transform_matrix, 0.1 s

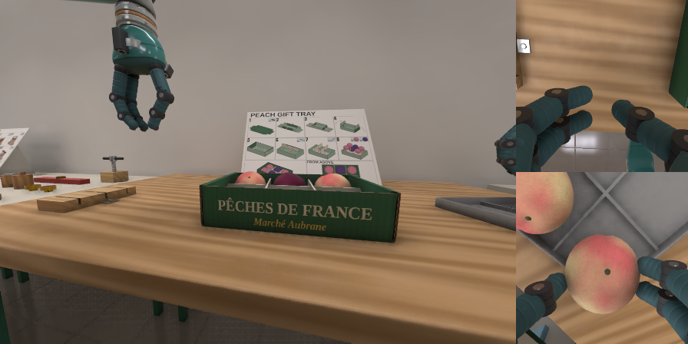R 585 -422 86, 6 -2 -100, 48 88 1, 56, tips 0 -37 145, 12 36 147, -12 36 147. L 453 293 171, 1 0 -100, 1 -100 0, 15, tips 0 17 146, 12 -16 147, -12 -15 147. Base. Camera 179 20 116, 97 21 -12, 21 -98 0
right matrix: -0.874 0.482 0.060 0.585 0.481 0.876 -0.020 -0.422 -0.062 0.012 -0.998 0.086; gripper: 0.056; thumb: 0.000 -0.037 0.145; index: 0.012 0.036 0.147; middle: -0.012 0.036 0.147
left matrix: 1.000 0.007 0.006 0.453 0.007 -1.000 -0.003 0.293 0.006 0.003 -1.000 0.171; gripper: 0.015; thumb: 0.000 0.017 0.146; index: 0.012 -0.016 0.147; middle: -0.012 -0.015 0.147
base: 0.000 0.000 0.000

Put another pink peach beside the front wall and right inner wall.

right matrix: -0.872 0.485 0.060 0.581 0.485 0.874 -0.020 -0.411 -0.062 0.012 -0.998 0.125; gripper: 0.041; thumb: 0.000 -0.027 0.144; index: 0.012 0.027 0.146; middle: -0.012 0.028 0.146
left gripper: 0.016; middle: -0.012 -0.016 0.147
